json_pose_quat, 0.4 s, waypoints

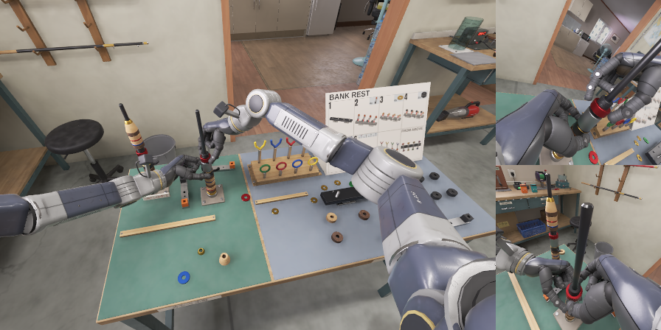R 621 1 189, -26 42 -87, 86 51 -1, 20, tips 15 22 124, 15 72 126, 7 44 73, -10 41 63, -22 40 56. L 618 10 127, -9 -92 -38, -100 10 0, 14, tips 16 -26 124, 16 -65 126, 6 -45 63, -10 -43 56, -22 -42 50. Base. Head -12 45. Camera 115 -17 645, 69 -15 -71, -21 -98 0
{"right": {"position": [0.621, 0.001, 0.189], "rotation": [0.224, -0.482, -0.838, -0.123], "gripper": 0.020, "thumb": [0.015, 0.022, 0.124], "index": [0.015, 0.072, 0.126], "middle": [0.007, 0.044, 0.073], "ring": [-0.010, 0.041, 0.063], "little": [-0.022, 0.040, 0.056]}, "left": {"position": [0.618, 0.010, 0.127], "rotation": [0.415, 0.558, -0.614, 0.373], "gripper": 0.014, "thumb": [0.016, -0.026, 0.124], "index": [0.016, -0.065, 0.126], "middle": [0.006, -0.045, 0.063], "ring": [-0.010, -0.043, 0.056], "little": [-0.022, -0.042, 0.050]}, "base": [0.000, 0.000, 0.000], "head": [-0.208, 0.787]}

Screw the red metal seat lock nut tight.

{"right": {"position": [0.621, 0.003, 0.190], "rotation": [0.244, -0.294, -0.921, -0.078], "thumb": [0.014, 0.022, 0.124], "middle": [0.007, 0.044, 0.075], "ring": [-0.010, 0.040, 0.066], "little": [-0.022, 0.040, 0.059]}, "left": {"gripper": 0.000, "thumb": [0.017, -0.041, 0.120], "index": [0.018, -0.049, 0.121], "ring": [-0.010, -0.043, 0.055]}, "base": [0.000, 0.000, -0.001]}
